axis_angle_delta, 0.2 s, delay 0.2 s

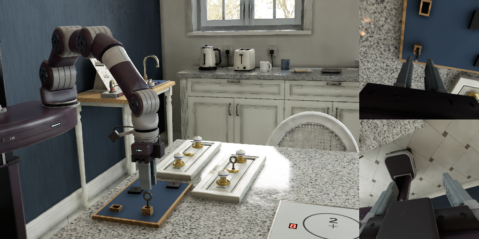R 288 -320 285, 0 0 -100, 0 -100 0, 94. L 535 21 103, 0 1 -100, -20 98 1, 26. Base. Camera 1188 -900 551, -50 84 -24, 86 50 -3

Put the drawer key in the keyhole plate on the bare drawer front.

right rotation: -0.85 0.52 -0.01 0.1
left position: -0.1 -0.5 -3.1
base: 0.0 0.0 0.0
